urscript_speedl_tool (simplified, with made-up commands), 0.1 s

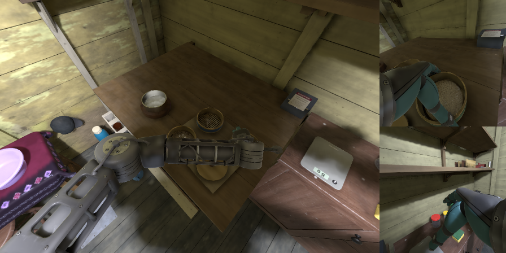R 484 266 121, 43 69 58, 90 -34 -27, 96, tips 15 -12 123, 21 106 124, 4 106 125, -13 107 122. L 243 572 293, 36 93 5, 12 1 -99, 96, tips 16 28 115, 22 -117 119, 4 -117 121, -13 -115 118. Head 9 56. Camera 619, 0 83 56, 100 0 0

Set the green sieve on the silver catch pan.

right: speedl(in_tool([0.000, 0.000, 0.000, 0.00, 0.00, 0.00]), a=5)
right: rq_move(0)
right: set_thumb([0.000, 0.000, 0.000])
right: set_index([0.000, 0.000, 0.000])
right: set_middle([0.000, 0.000, 0.000])
right: set_ring([0.000, 0.000, 0.000])
left: speedl(in_tool([0.000, 0.000, 0.000, 0.00, 0.00, 0.00]), a=5)
left: rq_move(0)
left: set_thumb([0.002, -0.018, 0.004])
left: set_index([0.000, 0.000, 0.000])
left: set_middle([0.000, 0.000, 0.000])
left: set_ring([0.000, 0.000, 0.000])
set_head([0.00, 0.00])
